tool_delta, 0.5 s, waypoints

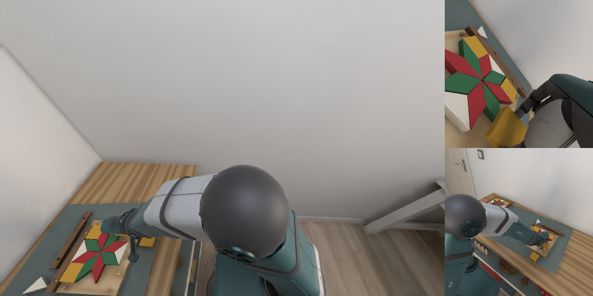R -369 601 179, -19 95 23, -98 -21 4, 30, tips 15 13 124, 15 74 126, 7 43 69. Base. Camera 680, 0 71 71, 100 0 0

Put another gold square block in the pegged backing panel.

R510501509499501501485t500504500i500495499m500500500 B500500500
